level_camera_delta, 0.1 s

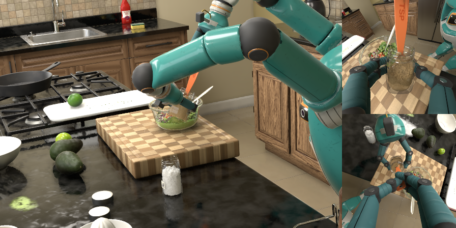R 50 331 1524, -45 88 -16, -71 -24 66, 0, tips 0 -2 142, 12 0 144, -12 4 146. L -3 438 1499, 34 54 77, 79 27 -54, 46, tips 0 35 145, 12 -29 146, -12 -28 146. Camera 599, -2 30 96, 100 8 0

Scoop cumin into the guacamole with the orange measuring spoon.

R499499501492514495500t500524483i500482489m500476486 L500500500500500500485t500465487i500529490m500529490
